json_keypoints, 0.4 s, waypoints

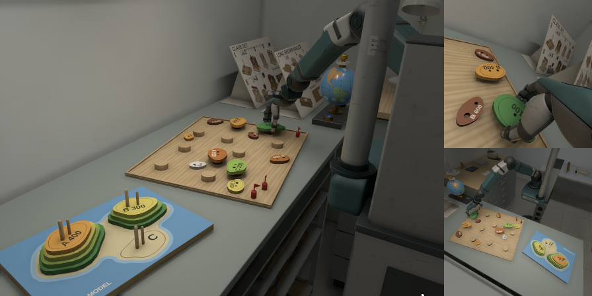R 474 578 36, -9 12 -99, 75 66 1, 61, tips 15 9 124, 21 84 125, 4 84 125. Base. Camera -798 58 541, 79 45 -40, 50 -86 3
{"arm": {"points": [485.3, 563.1, 154.8, 444.3, 550.9, 35.7, 504.7, 604.2, 36.7], "thumb": [15.4, 8.7, 124.4], "index": [21.0, 84.1, 125.4], "middle": [4.1, 84.3, 125.3]}, "base": [0.0, 0.0, 0.000]}

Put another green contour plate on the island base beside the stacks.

{"arm": {"points": [443.3, 587.8, 186.6, 418.5, 555.0, 69.1, 456.4, 608.9, 64.6], "thumb": [16.9, 32.0, 121.5], "index": [21.1, 68.9, 123.5], "middle": [4.3, 75.5, 124.2]}, "base": [0.1, 0.0, 0.000]}
